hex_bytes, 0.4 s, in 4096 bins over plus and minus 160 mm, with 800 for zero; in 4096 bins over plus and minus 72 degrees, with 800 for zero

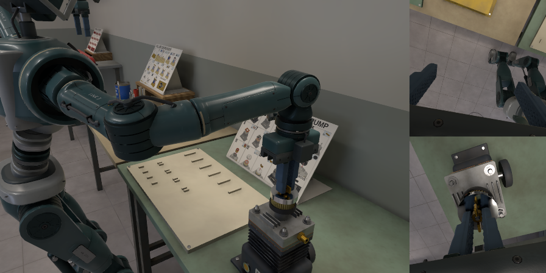R 172 343 526, 0 100 -1, 89 0 46, 14. L -515 93 1309, 0 100 0, 60 0 -80, 110. Base. Camera 605, 0 40 92, 100 0 0

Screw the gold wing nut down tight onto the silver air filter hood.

8008068017FB801D44FFF800800800800800800000800800800
